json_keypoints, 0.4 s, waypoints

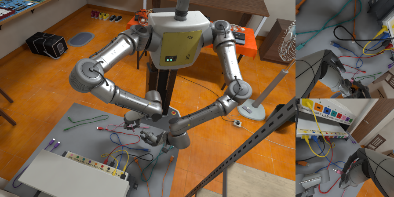R 404 -319 111, 0 0 -100, -1 -100 0, 0, tips 18 42 121, 21 61 123, 7 48 68, -11 47 60. L 451 -280 115, -64 -77 0, 0 0 100, 10, tips 17 -32 122, 18 -70 124, 7 -47 80, -11 -43 72. Base. Camera 879 -369 923, -63 17 -76, 21 98 4
{"right": {"points": [403.4, -318.8, 230.9, 403.7, -308.7, 110.9, 403.6, -328.7, 110.8], "thumb": [18.4, 42.4, 121.5], "index": [21.5, 60.7, 122.8], "middle": [7.2, 48.4, 68.0], "ring": [-10.9, 47.0, 60.3]}, "left": {"points": [527.9, -188.0, 114.9, 450.9, -280.1, 129.9, 450.9, -280.0, 99.7], "thumb": [16.6, -31.7, 122.4], "index": [18.2, -69.7, 123.8], "middle": [7.0, -46.5, 80.1], "ring": [-10.7, -43.4, 71.7]}, "base": [0.0, 0.0, 0.000]}

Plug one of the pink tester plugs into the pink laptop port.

{"right": {"points": [403.3, -319.0, 230.9, 403.6, -308.5, 110.9, 403.5, -329.1, 110.8], "thumb": [19.4, 56.6, 115.8], "index": [22.1, 47.9, 115.6], "middle": [7.2, 48.5, 67.9]}, "left": {"points": [527.0, -188.6, 114.7, 450.0, -280.6, 129.8, 450.0, -280.6, 99.4], "thumb": [16.9, -31.4, 122.5], "index": [18.3, -69.7, 124.4], "middle": [7.0, -46.6, 80.8]}}
